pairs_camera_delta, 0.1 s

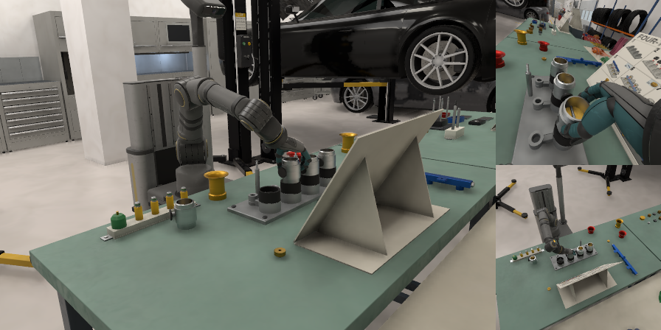R 119 2 1079, -2 73 68, 99 -7 10, 46, tips 13 11 105, 19 70 105, 3 70 105. Base. Camera 419, -4 -96 -28

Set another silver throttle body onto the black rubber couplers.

position x=+0 y=+7 z=+2 grip=-15 thumb thumb_x=+3 thumb_y=+37 thumb_z=-12 index index_x=-2 index_y=-23 index_z=-5 middle middle_x=+1 middle_y=-17 middle_z=-4 | base forward=+0 left=+0 turn_left=+0.0
